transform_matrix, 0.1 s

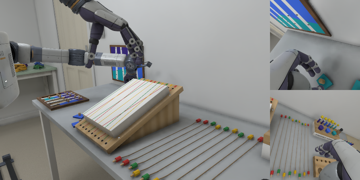R 489 -388 332, 0 0 -100, 100 0 0, 96, tips 15 -12 123, 21 106 124, 4 106 125, -13 107 122, -28 104 102. L 693 328 48, 0 0 -100, -9 -100 0, 26, tips 15 -26 125, 24 -67 125, 6 -68 125, -10 -40 66, -21 -39 59. Base. Camera 423 -898 397, 21 94 -27, 97 -24 -5
right matrix: -0.001 1.000 0.000 0.489 1.000 0.001 0.000 -0.388 0.000 0.000 -1.000 0.332; gripper: 0.096; thumb: 0.015 -0.012 0.123; index: 0.021 0.106 0.124; middle: 0.004 0.106 0.125; ring: -0.013 0.107 0.122; little: -0.028 0.104 0.102
left matrix: 0.996 -0.090 0.001 0.693 -0.090 -0.996 -0.002 0.328 0.001 0.002 -1.000 0.048; gripper: 0.026; thumb: 0.015 -0.026 0.125; index: 0.024 -0.067 0.125; middle: 0.006 -0.068 0.125; ring: -0.010 -0.040 0.066; little: -0.021 -0.039 0.059
base: 0.000 0.000 0.000

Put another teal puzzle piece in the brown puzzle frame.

right matrix: -0.001 1.000 0.000 0.489 1.000 0.001 0.000 -0.388 0.000 0.000 -1.000 0.331
left matrix: 0.996 -0.092 0.002 0.693 -0.092 -0.996 -0.002 0.328 0.002 0.001 -1.000 0.040; gripper: 0.020; thumb: 0.015 -0.032 0.125; index: 0.024 -0.062 0.125; middle: 0.006 -0.062 0.125; little: -0.022 -0.039 0.060
